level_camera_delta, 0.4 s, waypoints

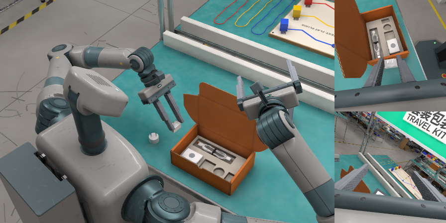R 224 831 966, 7 19 98, 93 -37 1, 128. L -33 1183 1124, 42 81 -40, -70 0 -72, 37. Base. Camera 1317, -4 71 71, 100 5 0

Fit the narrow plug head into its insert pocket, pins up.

R501500500 L617497395500489500489 B500500500
